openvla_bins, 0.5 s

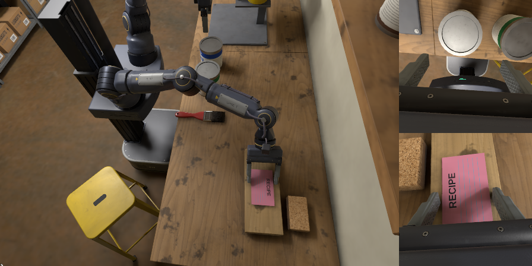R 221 164 805, 1 96 27, -99 -3 14, 81. L 31 -467 943, 8 49 87, -12 87 -48, 110. Camera 850, -8 -49 -87

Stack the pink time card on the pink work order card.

115 105 111 128 128 128 222 128 128 128 128 128 128 255
